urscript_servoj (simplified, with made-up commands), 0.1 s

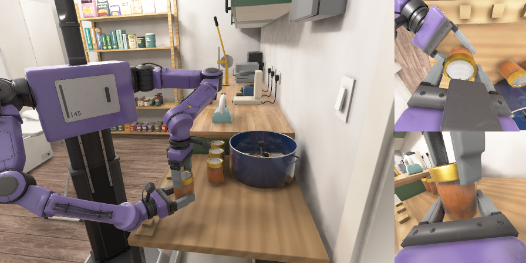R joints 36 12 103 68 -8 -39 65, 436 181 87, 6 100 0, 100 -6 -1, 72. L joints 86 52 79 115 -70 -94 -56, 436 176 149, -1 0 -100, -52 85 1, 73. Torso joints 814. Base. Camera 1022 -178 586, -75 55 -36, 60 80 -5
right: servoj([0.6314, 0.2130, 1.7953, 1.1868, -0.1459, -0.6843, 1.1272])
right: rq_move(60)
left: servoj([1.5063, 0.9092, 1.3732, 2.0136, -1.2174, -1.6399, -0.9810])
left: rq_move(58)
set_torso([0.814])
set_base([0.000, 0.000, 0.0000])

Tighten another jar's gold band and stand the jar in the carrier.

right: servoj([0.6497, 0.2080, 1.7830, 1.1717, -0.1408, -0.7242, 1.1501])
right: rq_move(89)
left: servoj([1.4911, 0.9132, 1.3937, 2.0188, -1.2230, -1.6498, -1.2500])
left: rq_move(74)
set_base([0.000, 0.000, -0.0004])
